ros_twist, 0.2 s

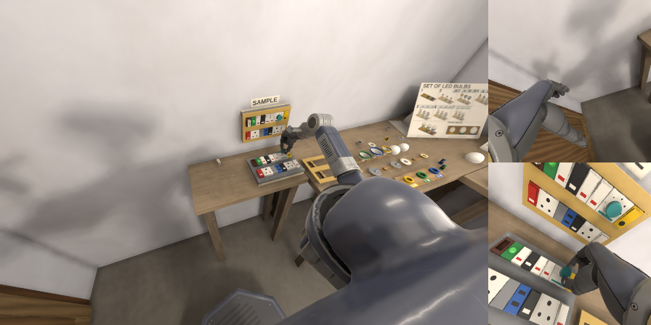R 488 -551 77, 3 12 -99, 96 -26 0, 9, tips 15 31 124, 15 64 126, 6 45 63, -10 42 56, -22 42 51. L 389 321 315, 0 0 -100, -100 0 0, 96, tips 15 12 123, 21 -106 124, 4 -106 125, -13 -107 122, -28 -104 102. Base. Head -35 45. Camera 99 -47 587, 59 -40 -70, -57 -82 0

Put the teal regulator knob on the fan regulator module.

right_twist: {linear: {x: 0.001, y: -0.001, z: -0.022}, angular: {x: 0.00, y: 0.00, z: 0.00}}
right_gripper: {position: 0.000}
right_thumb: {thumb_x: 0.000, thumb_y: 0.000, thumb_z: 0.000}
right_index: {index_x: 0.000, index_y: 0.000, index_z: 0.000}
right_middle: {middle_x: 0.000, middle_y: 0.000, middle_z: 0.000}
right_ring: {ring_x: 0.000, ring_y: 0.000, ring_z: 0.000}
right_little: {little_x: 0.000, little_y: 0.000, little_z: 0.000}
left_twist: {linear: {x: 0.000, y: 0.000, z: 0.000}, angular: {x: 0.00, y: 0.00, z: 0.00}}
left_gripper: {position: 0.096}
left_thumb: {thumb_x: 0.000, thumb_y: 0.000, thumb_z: 0.000}
left_index: {index_x: 0.000, index_y: 0.000, index_z: 0.000}
left_middle: {middle_x: 0.000, middle_y: 0.000, middle_z: 0.000}
left_ring: {ring_x: 0.000, ring_y: 0.000, ring_z: 0.000}
left_little: {little_x: 0.000, little_y: 0.000, little_z: 0.000}
cmd_vel: {linear: {x: 0.000, y: 0.000}, angular: {z: 0.00}}
head: {pan: 0.00, tilt: 0.00}
